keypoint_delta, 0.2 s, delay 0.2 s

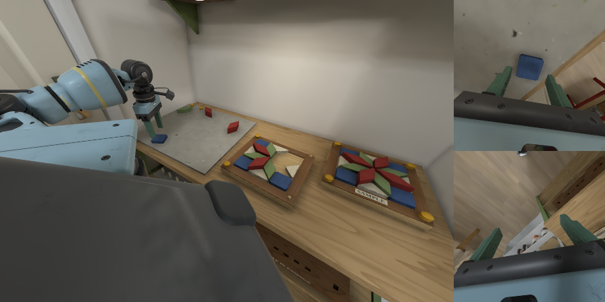R 292 140 -111, 0 100 0, -37 0 93, 110. L -281 322 536, 1 100 1, -5 1 -100, 64. Base. Head 68 39. Camera 1201, 0 63 78, 100 0 0

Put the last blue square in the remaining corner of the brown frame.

R500500500 L500505500 B500500500 E499500
